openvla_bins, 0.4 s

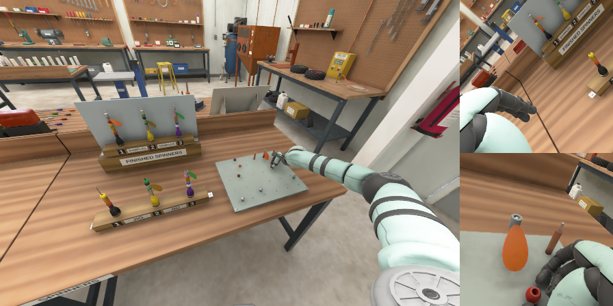R 222 58 820, -44 60 67, 34 -58 74, 14, tips 14 20 90, 14 58 91, 5 36 62. L -469 163 132, -5 77 63, 34 61 -72, 81, tips 13 10 103, 18 -89 104, 3 -90 105. Base. Head -20 32. Camera 551, 5 -77 -63

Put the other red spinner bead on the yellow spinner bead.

128 128 128 128 128 128 22 129 132 128 129 124 128 128 128 128 128 128 128 128 128 128 255 128 128 128 128 128 128 128 128 128 128 128 128 128 128
